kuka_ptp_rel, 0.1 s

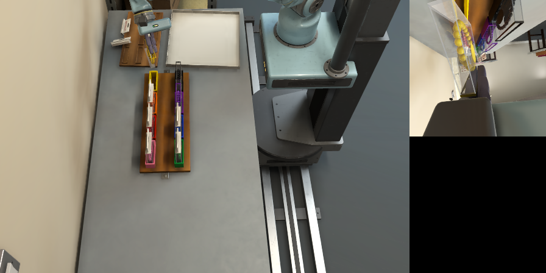R joints -36 53 -51 90 36 122 -7, 580 199 166, -23 73 -64, -95 -32 -3, 1. Torso joints 495. Base. Camera 440 1237 1281, -2 -53 -85, -100 3 0

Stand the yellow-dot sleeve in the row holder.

PTP_REL {A1 0.08, A2 0.63, A3 0.62, A4 2.69, A5 4.84, A6 0.48, A7 0.16}
GRIP(0.0)
